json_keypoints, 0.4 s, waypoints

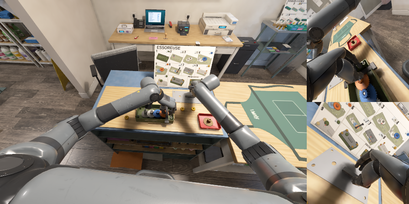R 664 -212 64, 0 0 -100, 100 3 0, 30, tips 16 24 123, 26 70 125, 6 70 125, -13 40 67. L 472 -38 86, 0 0 -100, -4 100 0, 14, tips 17 -32 124, 25 -62 125, 6 -62 124, -14 -43 56. Base. Head 6 53. Camera 124 8 643, 60 6 -80, 10 -99 0
{"right": {"points": [663.5, -212.2, 184.1, 638.4, -212.8, 64.1, 688.6, -211.2, 64.1], "thumb": [16.5, 23.6, 123.5], "index": [25.6, 70.3, 124.7], "middle": [5.6, 70.4, 124.6], "ring": [-13.1, 40.0, 66.5]}, "left": {"points": [471.9, -38.0, 206.1, 471.3, -21.3, 86.1, 472.6, -54.8, 86.1], "thumb": [16.7, -31.5, 123.7], "index": [24.8, -61.6, 124.6], "middle": [5.6, -61.6, 124.4], "ring": [-13.6, -43.0, 56.1]}, "base": [0.0, 0.0, 0.000], "head": [0.105, 0.927]}

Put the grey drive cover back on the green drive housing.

{"right": {"points": [664.6, -208.8, 174.2, 639.5, -209.1, 54.2, 689.8, -208.0, 54.2], "thumb": [16.4, 23.2, 123.5], "index": [25.8, 70.7, 124.7], "middle": [5.6, 70.7, 124.5], "ring": [-13.3, 40.1, 66.0]}, "left": {"points": [469.8, 22.2, 248.1, 468.9, 41.8, 128.1, 470.5, 2.6, 128.1], "thumb": [16.7, -28.5, 123.8], "index": [24.8, -64.9, 124.7], "middle": [5.6, -64.5, 124.5], "ring": [-13.5, -41.5, 62.5]}}
